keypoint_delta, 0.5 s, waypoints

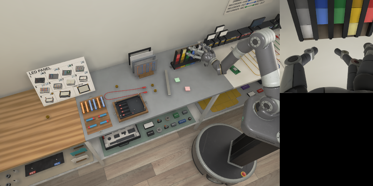R 482 1107 1174, -47 0 88, -88 -9 -47, 54, tips 0 -40 176, 30 117 163, 0 37 179, -30 118 163. Base. Camera 1334, 0 84 54, 100 0 0

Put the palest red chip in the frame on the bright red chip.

R560439478391544445439562381t500499500i500507495m500501500r500507494 B500500500
